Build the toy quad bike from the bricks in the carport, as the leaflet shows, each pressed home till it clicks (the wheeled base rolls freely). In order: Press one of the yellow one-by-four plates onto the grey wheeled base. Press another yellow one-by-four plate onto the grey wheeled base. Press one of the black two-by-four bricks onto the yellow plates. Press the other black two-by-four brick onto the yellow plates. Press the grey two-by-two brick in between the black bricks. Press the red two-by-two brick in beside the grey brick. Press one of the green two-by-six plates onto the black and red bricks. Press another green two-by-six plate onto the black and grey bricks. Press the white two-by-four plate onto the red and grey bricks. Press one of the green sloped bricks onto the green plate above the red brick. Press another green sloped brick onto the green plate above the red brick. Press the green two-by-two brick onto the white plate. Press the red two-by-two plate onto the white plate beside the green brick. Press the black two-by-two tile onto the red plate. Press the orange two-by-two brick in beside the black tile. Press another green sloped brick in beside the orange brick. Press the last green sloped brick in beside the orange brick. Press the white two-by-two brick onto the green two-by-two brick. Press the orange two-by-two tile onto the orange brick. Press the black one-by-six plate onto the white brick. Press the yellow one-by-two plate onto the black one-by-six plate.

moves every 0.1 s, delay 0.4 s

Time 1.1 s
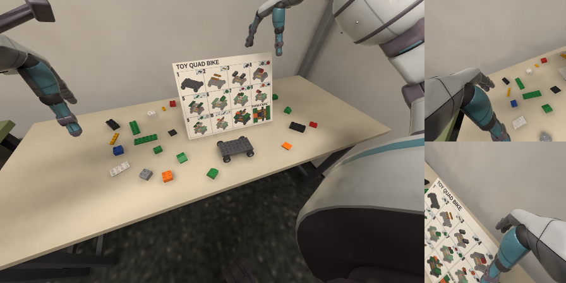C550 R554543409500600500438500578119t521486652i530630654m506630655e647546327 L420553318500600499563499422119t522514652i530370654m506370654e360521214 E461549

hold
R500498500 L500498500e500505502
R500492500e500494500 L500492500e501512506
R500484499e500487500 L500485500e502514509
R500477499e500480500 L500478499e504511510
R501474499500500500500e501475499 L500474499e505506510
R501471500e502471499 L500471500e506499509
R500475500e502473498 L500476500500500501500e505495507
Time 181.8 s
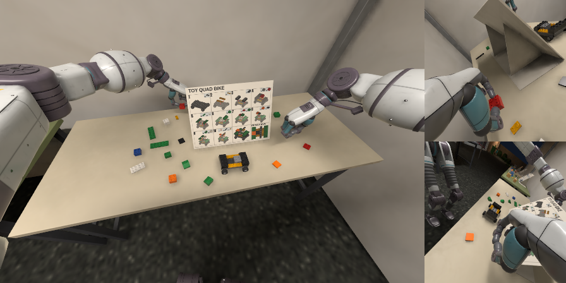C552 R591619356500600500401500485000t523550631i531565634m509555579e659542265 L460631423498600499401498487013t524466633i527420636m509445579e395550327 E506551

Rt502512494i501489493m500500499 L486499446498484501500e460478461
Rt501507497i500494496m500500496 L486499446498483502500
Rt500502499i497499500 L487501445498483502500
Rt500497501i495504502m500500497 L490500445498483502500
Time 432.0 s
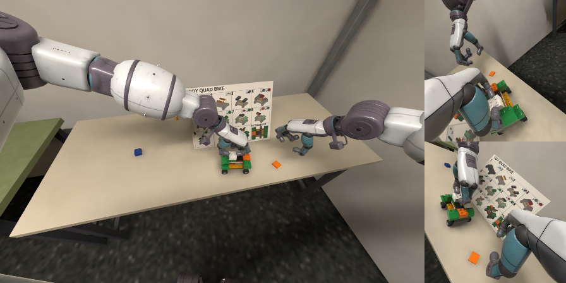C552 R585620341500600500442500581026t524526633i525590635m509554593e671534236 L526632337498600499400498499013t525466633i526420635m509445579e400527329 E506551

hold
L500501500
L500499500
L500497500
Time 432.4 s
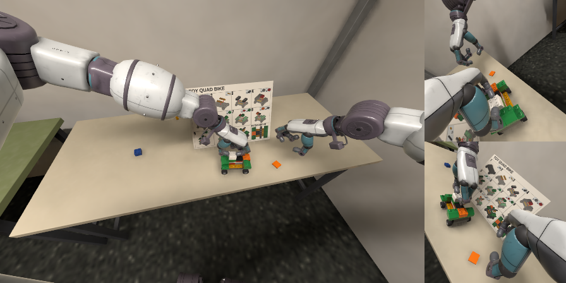C552 R585620341500600500442500581026t524526633i525590635m509554593e671534236 L526632337497600498400497499013t525466633i526420635m509445579e400527329 E506551

L500496500
hold
hold
hold
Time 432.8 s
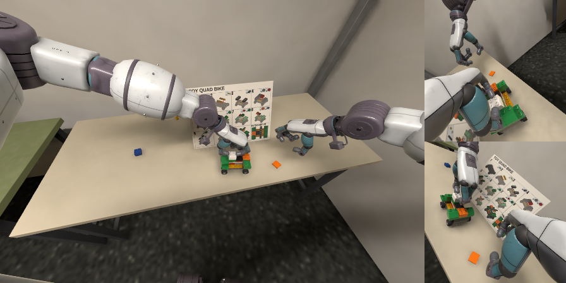C552 R585620341500600500442500581026t524526633i525590635m509554593e671534236 L526632337497600498400497499013t525466633i526420635m509445579e400527329 E506551

L500501500
L500502500e503498501
Re500496501 L500503500
L500503500
hold
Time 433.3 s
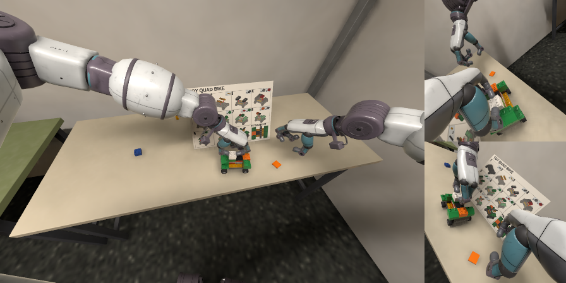C552 R585620341500600500442500581026t524526633i525590635m509554593e671534236 L526631337497600498400497499013t525466633i526420635m509445579e400527329 E506551

hold
hold
Li502513495m500499499
L500501499t501494498i501506498
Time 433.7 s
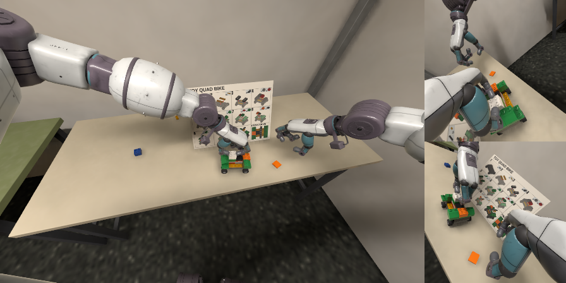C552 R585620341500600501442499581026t524526633i525590635m509554593e670533236 L526632337497600499400497499013t524466633i526420635m509445579e400526329 E506551

L500500500t500501500i500501500m500501500
Li500499500m500501501
L500500500t500501500
L500497500t500501500i500499500
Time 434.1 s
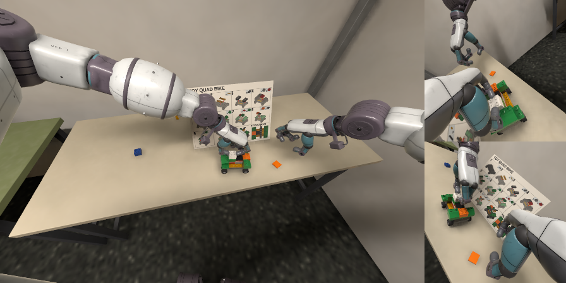C552 R585620340500600500442500581026t524526633i525590635m509554593e671533236 L526632337497600499400497499013t524466633i526420635m509445579e400526329 E506551

L500493500t500502500i500499500
L500490500t500506500i499494499m500500501
L501490500500500499500t500504500m500501507
L504492500501500497500m500500507
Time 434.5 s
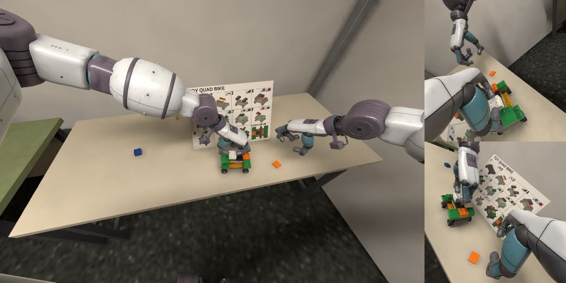C552 R585620340500600500442500581026t524526633i525590635m509554593e671533236 L526632337497600498400497499015t524467634i526418636m509445579e400526329 E506551

L506494500501500495500i500498500m500500508
L508496499500500493500m500500507
L508498499500500492500
L509499498501501492500
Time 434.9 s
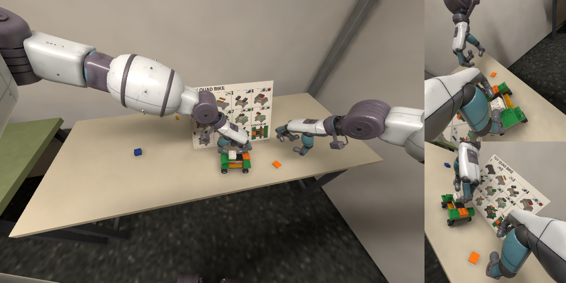C552 R585620341500600500442500581026t524526633i525590635m509554593e670533236 L526628337498600498400498499022t524472634i525414635m509446582e399524329 E506551

L509498499501501492500m499500501
L509498499501501493500
L507499499500500494500m500500501
L504499499e500502500
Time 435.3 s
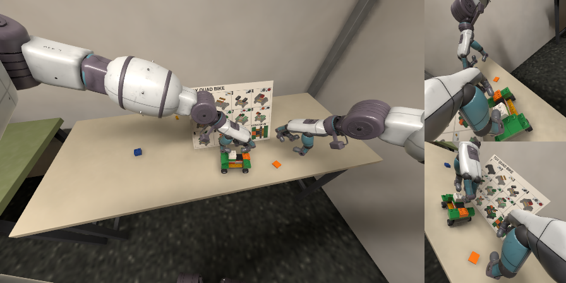C552 R585620340500600500442500581026t524526633i525590635m509554593e670533236 L529626337506600499400506499023t524472634i525412635m509446591e397527328 E506551

hold
hold
hold
L501502502
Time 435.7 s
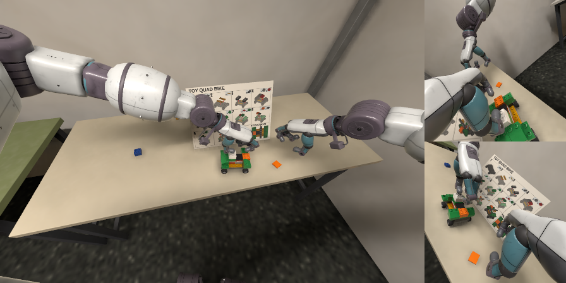C552 R585620340500600500442500581026t524526633i525590635m509554593e670533236 L533626336516599500401516500023t524472634i525412635m508446592e395531327 E506551

L501504504500501499500
L501506503
L500507502
L500507500
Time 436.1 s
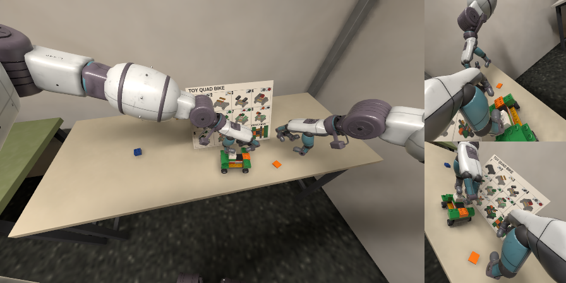C552 R585619340500600500442500581026t524526633i525590635m509554593e671533236 L534625336517599500401517500023t524472634i525412635m509446593e395531327 E506551

L500507500
L500509500
L500511500
L499513500500500500500
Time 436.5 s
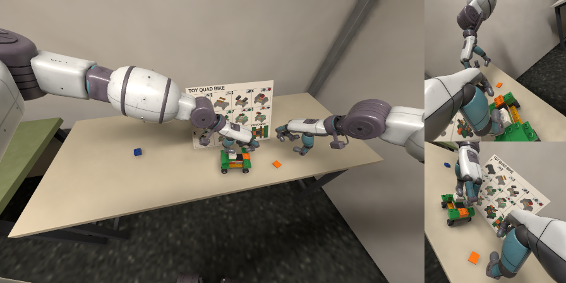C552 R585620340500600500442500581026t524526633i525590635m509554593e671533235 L534627337518598500402518501022t524471633i525412635m509446593e396533327 E506551

L499514500t500504502
L499514500t500506503
hold
Lt500508505
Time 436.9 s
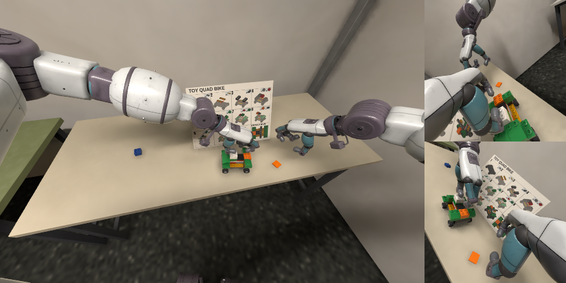C552 R585619341500600501442499581026t524526633i525590635m509554593e671533236 L534628337517599500401517501019t524468631i525412635m509446593e396533328 E506551

Lt499508506
L500510500t499509506
L500508500t499508506
L500506501t499508505e495506498
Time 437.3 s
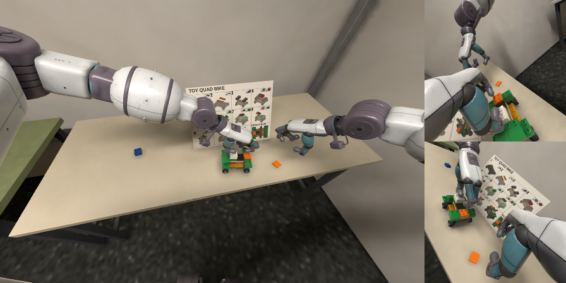C552 R585619341500600501442499581026t524526633i525590635m509554593e671533236 L534629338515599501401515501019t525468630i525412635m509446593e397533329 E506551

L499504501e496503498
L499502500
L500501500
L500501500
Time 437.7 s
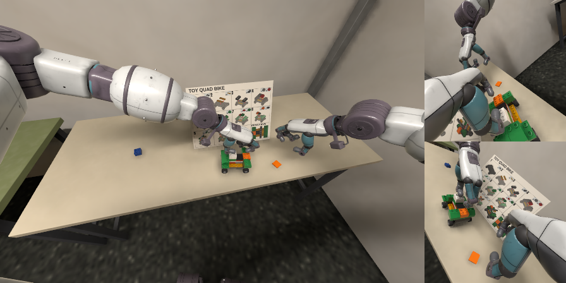C552 R585619341500600501442500581026t524526633i525590635m509554593e671533236 L534628337515599500401515501022t524472633i525412635m509446593e397532329 E506551

Lt499502501
Lt499501500
Lt499499500
Lt499499500
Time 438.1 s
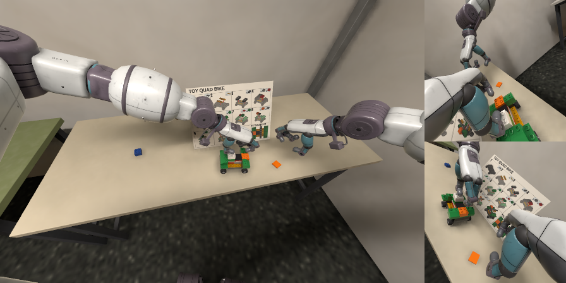C552 R585620341500600500442500581026t524526633i525590635m509554593e671533236 L534628337516599500401516501026t524476635i525412635m509446593e397532328 E506551

Lt499498499
hold
hold
Lt500499499
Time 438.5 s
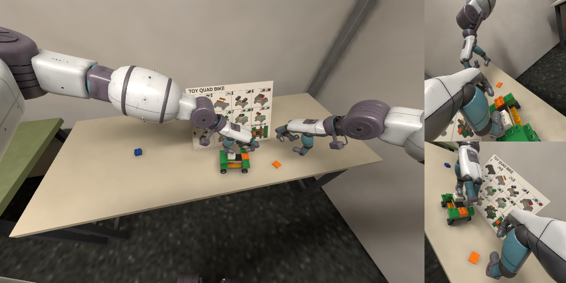C552 R585620341500600500442500581026t524526633i525590635m509554593e671533236 L534628337517599500401517501026t524475635i525412635m509446593e396533328 E506551

hold
R500505498 L500500500t500501500i499498500
R501518492 L500497500t500502500
R502533486 L500493500i500499500
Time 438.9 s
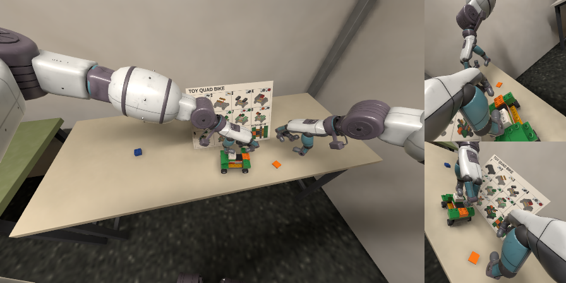C552 R585620341500600500442500581026t524526633i525590635m509554593e670533236 L534628337517599500401517501024t523473634i525412635m509446593e396533328 E506551

R502544482 L501488500t501501500
R501545484 L497485501500498501500
R501538489 L484485502499493502500
R500527496500499500500 L469488504498488503500e474482484
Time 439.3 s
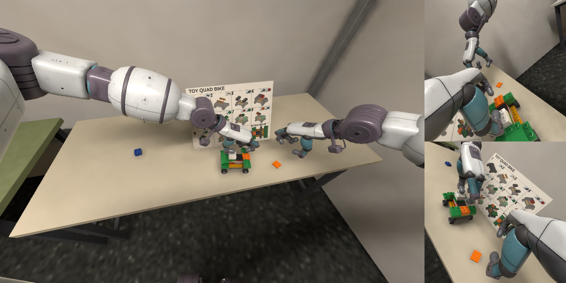C552 R585625339500600500442500582026t524526633i525590635m509554593e671534235 L534627337517598500402517501025t523474633i525410635m509446593e396533328 E506551

R499514499 L456493505497483503500e464490477
L450497507497480504500e456500472
L447500507497478504500e456507469
Re500497501 L448498508498478504500
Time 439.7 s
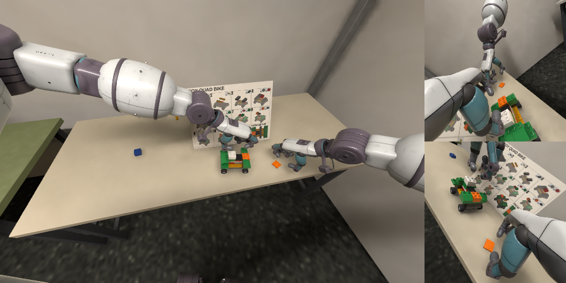C552 R585641333500600500442500582026t524526633i525590635m509554593e670539235 L530622338515599500401515495026t524474634i525410635m509446593e393529326 E506551

L448499507498479505500
L448500507498479505500
L448501507499479505500
L450501507499480505500e470507467
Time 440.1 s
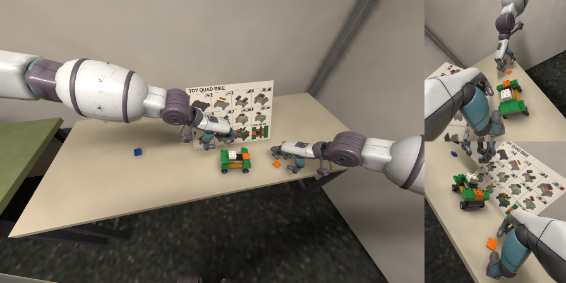C552 R586643333500600500441500581026t524526633i525590635m509554593e671540236 L510620341511599500406510466026t524474634i525410635m509446593e377527315 E506551

L457500506500482504500e477503472
L466500505500486504500e483500479
L477501503500490503500
L486500502500494502500
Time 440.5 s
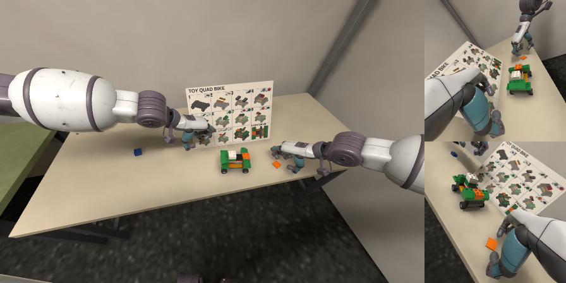C552 R586643333500600500441500581026t524526633i525590635m509554593e671539236 L488620344505600500420504440026t524474634i525410635m509446593e360532301 E506551

L494500501
hold
hold
hold
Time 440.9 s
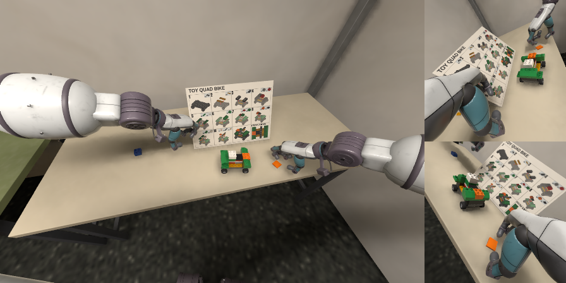C552 R586643333500600500442500581026t524526633i525590635m509554593e670539236 L475620345501600500433501426026t524474634i525410635m509446593e352532291 E506551

R496507506
R493514510500499500500
R493518510
R495517507500499500500
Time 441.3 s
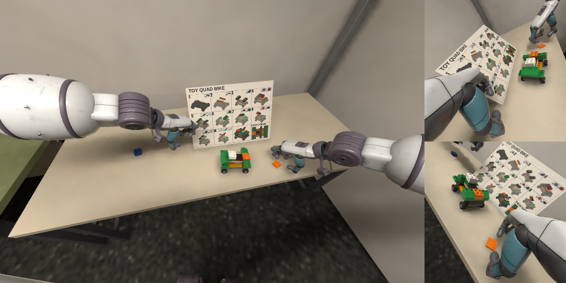C552 R586643333500600500442500581026t524526633i525590635m509554593e670539236 L474620346500600501434501425026t524474634i525410635m509446593e351533290 E506551

R498514504
R499512500
R500507499
hold
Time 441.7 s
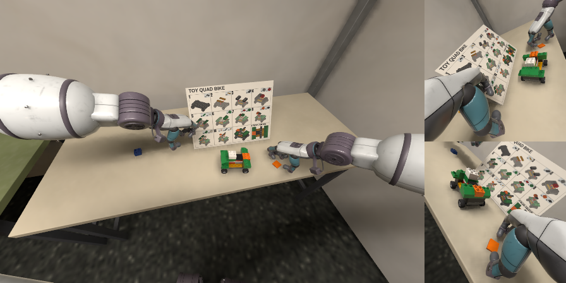C552 R583648336500600500441500581026t524526633i525590635m509554593e669541242 L474620346500600501433501425026t524474634i525410635m509446593e352533290 E506551

hold
Rt500504500i500497501
Rt500505500i500496501
Ri500496501
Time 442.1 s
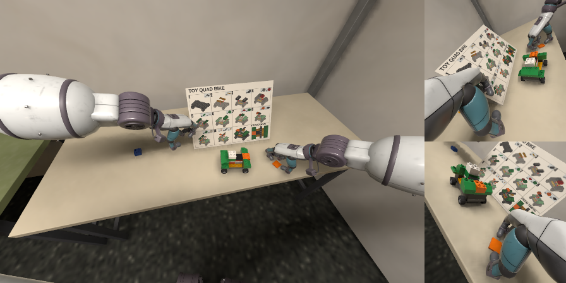C552 R583652337500600500441500580026t524526633i525590634m509554593e668543245 L474620346500600501433501425026t524474634i525410635m509446593e351533290 E506551

Rt500503500i500495501
Ri500495501
R501503499t500502500i500495500
Rt500502500i501495500
Rt500503500i501495500
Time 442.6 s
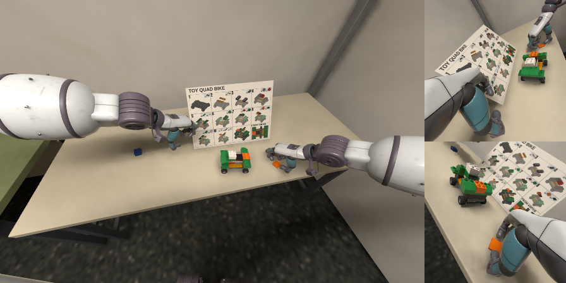C552 R583652337500600501441499580020t524530633i525587635m509554593e668543244 L474620346500600501433501425026t524474634i525410635m509446593e352533290 E506551

Rt500499499i500500501
Rt500502498i500498499m500500499
Rt500502499m500500497
Rt500503499i500497499m500500496
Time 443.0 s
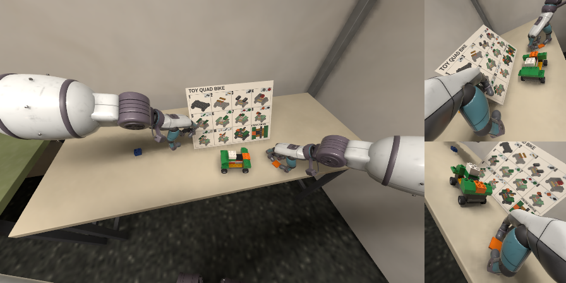C552 R583652338500600501441499580015t524533634i526581635m509554593e668543245 L474620346500600501433501425026t524474634i525410635m509446593e352533290 E506551

hold
Rm500500498
hold
hold
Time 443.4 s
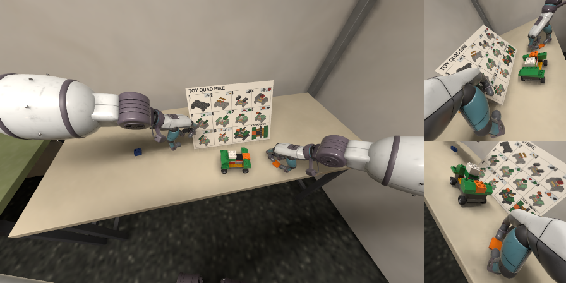C552 R583652337500600500441500580014t524534633i526580634m509554592e668543245 L474620346500600501433501425026t524474634i525410635m509446593e352533290 E506551

Rt500503499i500496499m500500499
hold
Rt501504499i501494499m500500498
hold
R500500500t501505498i501493498m500500498
R500497499
R500494500t500508497i501492497m500500498
R501491500
R501490500t500509497i501490497m500500498e500493499
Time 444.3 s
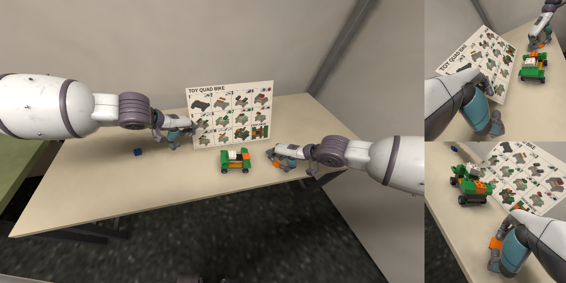C552 R583652337500600500440500580013t524534633i526580635m509555586e668543245 L474620346500600501433501425026t524474634i525410635m509446593e352533290 E506551

R500490500
R499488500t501510496i502489495m500500498
R500485500
R500475501t501512495i502488494
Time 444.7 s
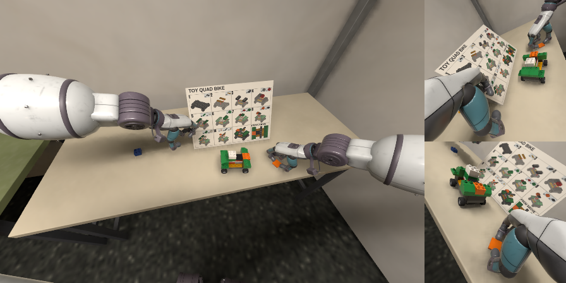C552 R583650337500600500440500580013t524534633i526580635m509555584e668542244 L474620346500600501433501425026t524474634i525410635m509446593e351533290 E506551

R500465500 L500499500
R498458500t501513495i502487494m500501499
R495456500499502500500e502485492
R485461501497507501500t501514494m500501498
